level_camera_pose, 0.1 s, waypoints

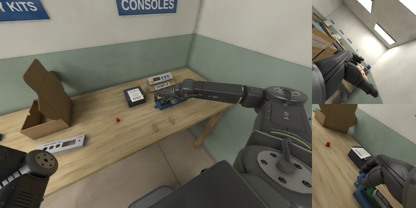R 13 424 438, -30 95 4, -73 -26 63, 10, tips 13 28 104, 20 49 105, 6 52 105, -8 35 49, -18 34 45. L -589 10 -13, -93 -14 33, 31 17 94, 81, tips 13 10 103, 18 -89 104, 3 -89 105, -11 -90 102, -24 -88 86. Base. Head -25 45. Camera 1308, 0 71 70, 100 0 0
R503606359470595504427474563010t500500500i500500500m500500500r500500500l500500500 L353503247407486533531517594081t500500500i500500500m500500500r500500500l500500500 B500500500 E500500

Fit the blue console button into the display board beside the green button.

R521603375472595510442475577000t500504499i500499500m500498499l501500500 E501500
